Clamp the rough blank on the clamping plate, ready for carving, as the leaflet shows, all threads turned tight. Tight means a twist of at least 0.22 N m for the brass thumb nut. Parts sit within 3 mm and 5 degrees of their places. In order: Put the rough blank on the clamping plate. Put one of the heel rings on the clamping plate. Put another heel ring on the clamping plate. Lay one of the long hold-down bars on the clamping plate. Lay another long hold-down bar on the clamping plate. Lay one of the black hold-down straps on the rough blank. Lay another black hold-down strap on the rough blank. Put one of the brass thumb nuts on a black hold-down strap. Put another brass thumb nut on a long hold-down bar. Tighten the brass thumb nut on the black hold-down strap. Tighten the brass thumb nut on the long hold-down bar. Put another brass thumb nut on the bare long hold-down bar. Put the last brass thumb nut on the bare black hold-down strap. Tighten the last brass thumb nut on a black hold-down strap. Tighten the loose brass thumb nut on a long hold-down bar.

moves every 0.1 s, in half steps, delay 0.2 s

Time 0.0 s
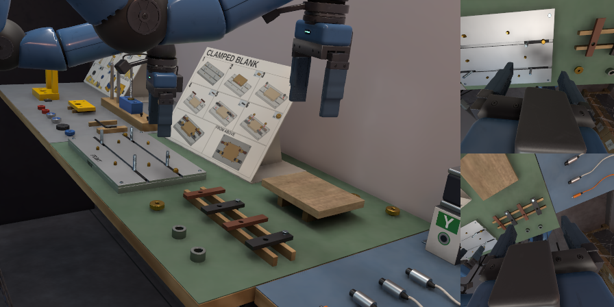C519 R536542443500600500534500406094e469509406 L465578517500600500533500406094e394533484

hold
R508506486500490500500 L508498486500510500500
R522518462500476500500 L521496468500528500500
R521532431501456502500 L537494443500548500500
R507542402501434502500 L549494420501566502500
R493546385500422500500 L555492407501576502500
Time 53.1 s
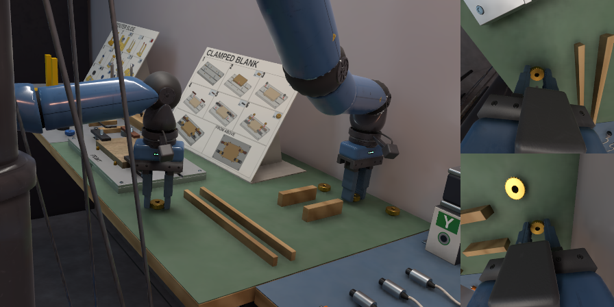C519 R578605507500600500583500556029e534526443 L471605477500600500600500507029e398550445

R407448493499454498500 L454448574498432501500
R388474492500442500500 L445472593501416502500
R380492491498436501500 L442490601501408502500
R380498491498434501500 L442498601501406502500
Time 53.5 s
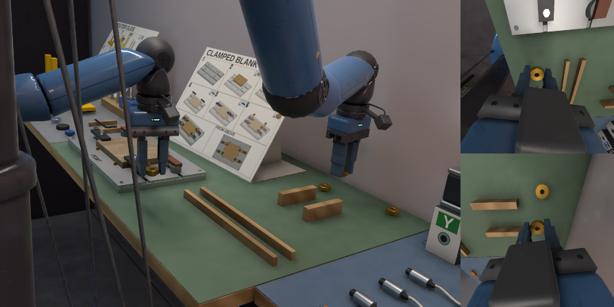C519 R566591505501600500569499573029e525534436 L465591487501600499592499538029e400550444

R380500494500432500500 L440500602501406502500
R380502499501432502500 L440500602501406502500
R381502509499432503500 L440500601501406502500
R384500522498430501500 L440500601501406502500
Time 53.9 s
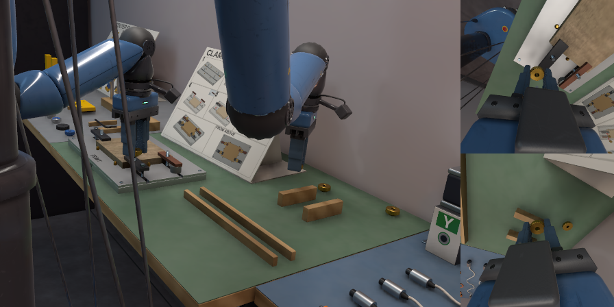C519 R536589504501600500519499598029e510542428 L451589512501600499537500593029e408550449

R387500536500428500500 L440500602501406502500
R389500544500424500500 L441500604501406502500
R391500547501420502500 L440502602501406502500
R393500546501416502500 L441500600501408502500
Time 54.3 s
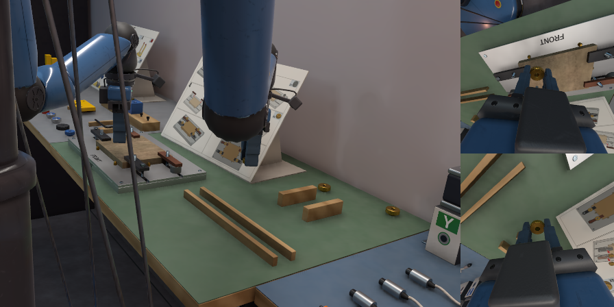C519 R511590509501600500465500594029e502541432 L438589534500600499467501595029e412549463

R393498546501412502500 L447500589503418501500
R393498546500412500500 L457500575503432501500
R403498540500420500500 L469500554500450500500
R418498534501430502500 L478500535500466500500
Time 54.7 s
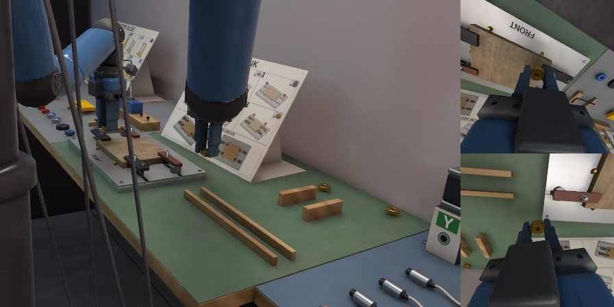C519 R490590519500600500420500560029e496537439 L427590552500600499421500561029e412546475

R443498525501446502500 L489500518503482501500
R463498516501464502500
R481498506501484502500 L502498499500500500500
R496498500500496500500
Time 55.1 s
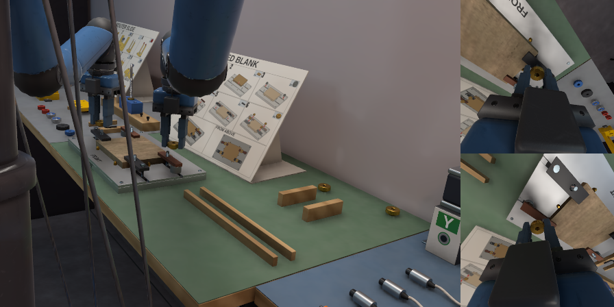C519 R472590527501600500401501510029e488530448 L422590561500600500407500537029e412544482

hold
hold
R500502500 L499504498
R502506499 L499508498
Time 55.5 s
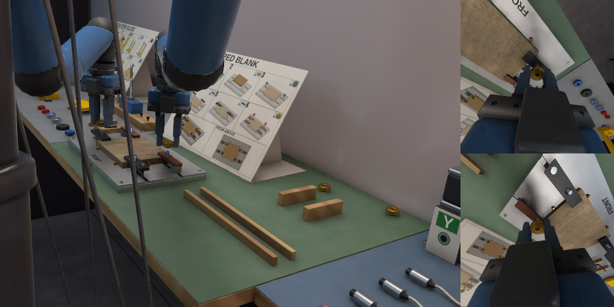C519 R469590528500600500400500503029e486528450 L422590561500600500407500536029e412544482

R502510499 L500510500
R502512499 L500512500
R500512500 L502514499
R500512500 L502514499
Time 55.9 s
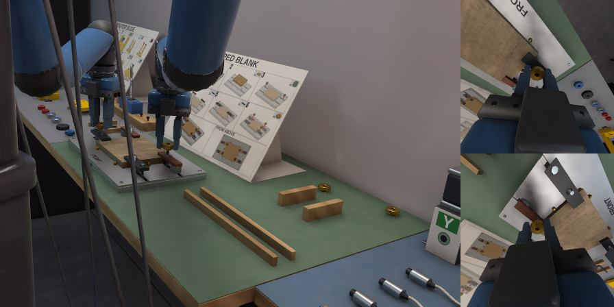C519 R470592527500600500400500503029e486528450 L422592561500600500407500536029e412544482

R500510500 L500510500
R500506500 L500506500
hold
hold
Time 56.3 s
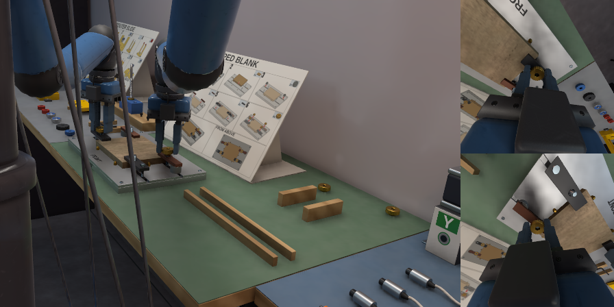C519 R470594528500600500400500503029e486528450 L422594561500600500407500536029e412544482

R500502500500550500500 L500504500500550500500
R500502500500600500500 L499504498500600500500
R500502500500616500500 L499504498500616500500
R500502500500616500500 L499504498500618500500
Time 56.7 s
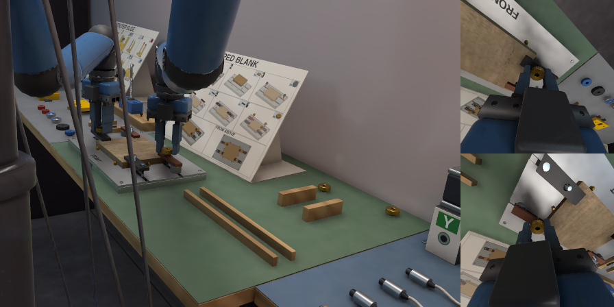C519 R470594528500600500404500529029e486528450 L422594561500600500419500559029e412544482

R500502500500618500500 L499504498500618500500
R500502500500618500500 L499504498500618500500
R500502500500618500500 L499504498500618500500
R500502500500618500500 L499504498500620500500
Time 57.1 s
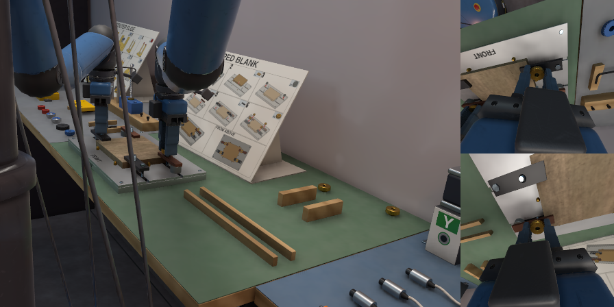C519 R470594528500600500462500592029e486528450 L422595561500600500495500600029e412544482

R500502500500618500500 L497504499500618500500
R500502500500618500500 L497504499500618500500
R500502500500618500500 L497504499500618500500
R500502500500618500500 L497504499500618500500
